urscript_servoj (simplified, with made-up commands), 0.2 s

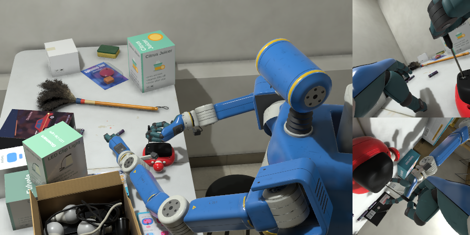R joints -15 62 -6 130 9 -17 -37, 529 -307 134, 94 -28 -18, 28 96 -3, 0, tips 16 37 106, 19 54 108, 7 45 63. L joints 63 3 -68 54 8 -9 73, 634 -290 51, 21 -62 -76, -65 49 -58, 85, tips 15 3 124, 21 -97 125, 4 -97 125. Torso joints 504. Base. Camera 262 1217 1363, 8 -79 -60, -99 -11 0
right: servoj([-0.2549, 1.0875, -0.1027, 2.2742, 0.1597, -0.2905, -0.6414])
right: rq_move(255)
right: set_thumb([0.016, 0.037, 0.106])
right: set_index([0.019, 0.054, 0.108])
right: set_middle([0.007, 0.045, 0.063])
left: servoj([1.1039, 0.0437, -1.1949, 0.9474, 0.1329, -0.1520, 1.2683])
left: rq_move(30)
left: set_thumb([0.015, 0.003, 0.124])
left: set_index([0.021, -0.097, 0.125])
left: set_middle([0.004, -0.097, 0.125])
set_torso([0.504])
set_base([0.000, 0.000, 0.0000])

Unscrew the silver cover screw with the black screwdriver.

right: servoj([-0.2483, 1.2866, -0.1481, 2.1851, 0.2542, -0.0266, -0.6080])
right: set_thumb([0.020, 0.051, 0.099])
right: set_index([0.023, 0.040, 0.098])
left: servoj([1.1065, 0.0424, -1.1972, 0.9420, 0.1359, -0.1490, 1.2694])
set_base([0.000, 0.000, -0.0001])
